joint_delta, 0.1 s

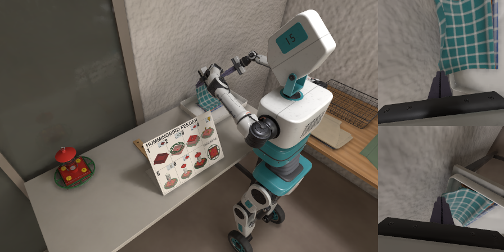R joints 72 41 -67 52 -72 53 -106, 724 -270 144, 53 54 -65, -78 1 -63, 2. L joints 102 -7 -123 47 -90 48 -29, 726 -29 164, 62 -5 -78, -78 1 -63, 2. Torso joints 400. Base. Camera -314 923 1120, 56 -46 -69, -64 -77 0

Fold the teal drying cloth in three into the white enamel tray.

R501500500501500500501498 L500500499500498498502498
